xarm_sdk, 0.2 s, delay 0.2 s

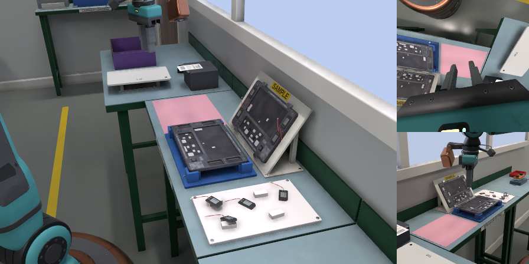R 495 246 230, 2 1 -100, -16 99 1, 28. Camera 101 -768 525, 42 77 -48, 87 -49 -3
arm.set_servo_cartesian([494.5, 245.6, 229.9, 179.7, 1.0, -170.7])
arm.set_gripper_position(218)

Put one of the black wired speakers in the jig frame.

arm.set_servo_cartesian([477.3, 130.5, 201.5, 182.1, 8.7, -153.3])
